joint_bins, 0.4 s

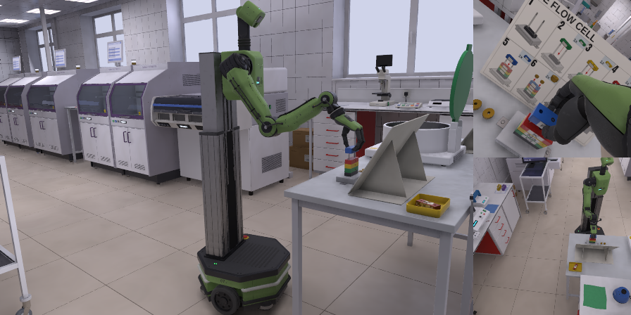R joints 31 6 90 -85 9, 634 -212 142, 0 0 -100, 98 -18 0, 23, tips 15 28 124, 21 66 125, 4 66 125, -12 65 122. Torso joints 745. Base. Camera 924 -1802 456, -45 87 -22, 89 46 -4

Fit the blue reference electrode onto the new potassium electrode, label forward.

124 128 118 141 128 20 128 128 128 128 128 128 128 128 128 128 128 128 128 128 128 128
